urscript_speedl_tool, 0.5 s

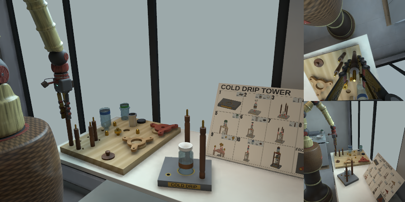R -426 408 1173, 0 100 1, -68 -1 73, 20. Base. Camera 1403, -1 29 96, 100 4 0

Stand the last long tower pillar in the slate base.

speedl(in_tool([0.014, -0.015, -0.050, 0.00, 0.00, 0.00]), a=5)
rq_move(237)
set_base([0.000, 0.000, 0.000])
